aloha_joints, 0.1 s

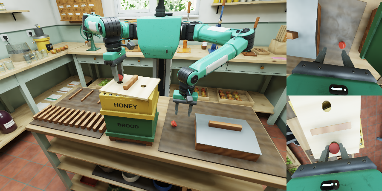R joints 104 15 -100 64 -74 89 -37, 723 -67 318, 1 5 -100, 100 -10 0, 34. L joints 92 38 -108 86 -87 73 47, 657 238 112, 0 0 -100, 0 -100 0, 52. Torso joints 663. Camera 1273 218 587, -81 -25 -52, -28 96 -4
[1.603, 0.672, -1.880, 1.504, -1.526, 1.278, 0.819, 0.48, 1.822, 0.266, -1.737, 1.109, -1.289, 1.549, -0.648, 0.31, 0.663]

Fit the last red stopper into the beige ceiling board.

[1.603, 0.672, -1.880, 1.503, -1.526, 1.278, 0.819, 0.48, 1.814, 0.282, -1.725, 1.121, -1.282, 1.530, -0.649, 0.22, 0.663]
